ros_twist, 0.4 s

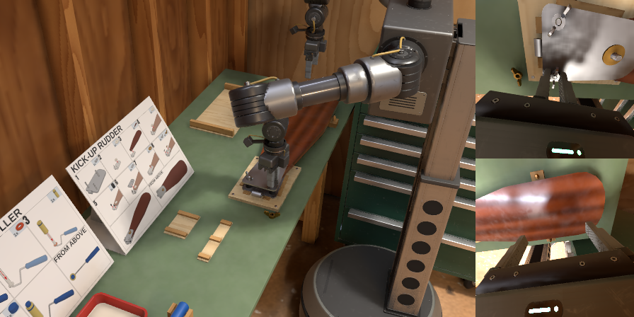R 378 -297 203, 0 0 -100, -2 -100 0, 110. L 382 238 64, 0 0 -100, -27 -96 0, 17. Base. Camera 90 1534 1124, 24 -77 -59, -95 -30 0

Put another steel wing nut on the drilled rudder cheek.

right_twist: {linear: {x: 0.000, y: 0.000, z: 0.000}, angular: {x: 0.00, y: 0.00, z: 0.00}}
right_gripper: {position: 0.110}
left_twist: {linear: {x: 0.000, y: 0.000, z: 0.000}, angular: {x: 0.00, y: 0.00, z: 0.00}}
left_gripper: {position: 0.042}
cmd_vel: {linear: {x: 0.000, y: 0.000}, angular: {z: 0.000}}
